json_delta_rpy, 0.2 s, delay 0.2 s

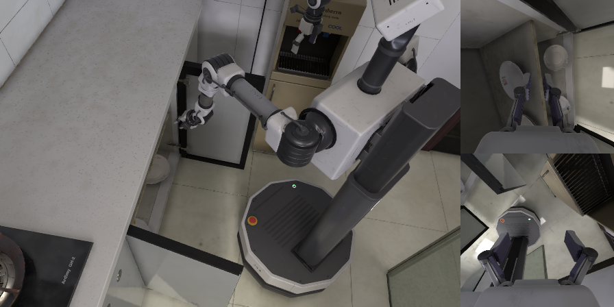R 438 -247 933, 0 0 -100, 0 -100 0, 96. L 662 213 569, 60 10 -79, -72 -36 -59, 22. Camera -174 810 1832, 37 -44 -82, -66 -74 10

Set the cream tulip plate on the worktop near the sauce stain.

{"left": {"position": {"x": -0.2, "y": 16.5, "z": -15.2}, "rotation": {"roll": 4.2, "pitch": -4.4, "yaw": -0.3}}}
